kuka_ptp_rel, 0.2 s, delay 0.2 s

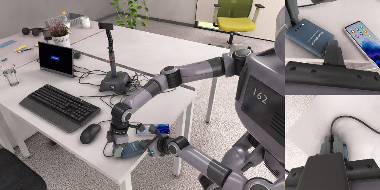R joints 74 26 -78 57 -110 76 -154, 614 -238 18, 19 1 -98, 7 -100 0, 11. L joints 53 -12 -76 58 -142 30 13, 492 -245 18, 41 -74 -53, -87 -49 1, 0. Torso joints 282. Camera 692 398 752, -25 -78 -58, -95 33 -3

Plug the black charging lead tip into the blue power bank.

R: PTP_REL {A1 -0.06, A2 0.31, A3 0.00, A4 0.48, A5 -0.01, A6 0.03, A7 0.17}
R: GRIP(0.0)
